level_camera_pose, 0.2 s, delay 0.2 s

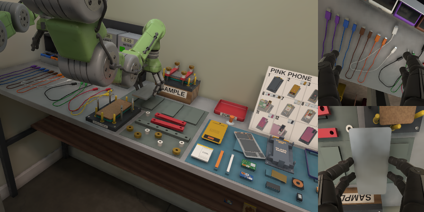R 0 422 950, 0 100 1, -89 0 45, 67, tips 18 -41 146, 18 42 147, -18 42 147, -18 -41 147. L -502 352 1152, 0 100 0, 100 0 -5, 126, tips 18 74 147, 18 -74 147, -18 -74 147, -18 74 147. Base. Camera 498, 5 46 88, 99 -11 0
R500605487500600501411500545067t500500500i500500500m500500500r500500500 L374588538500600500600500495126t500500500i500500500m500500500r500500500 B500500500

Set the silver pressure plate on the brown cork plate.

R483594471500600500410500544052t500512498i500483497m500482498r500518497
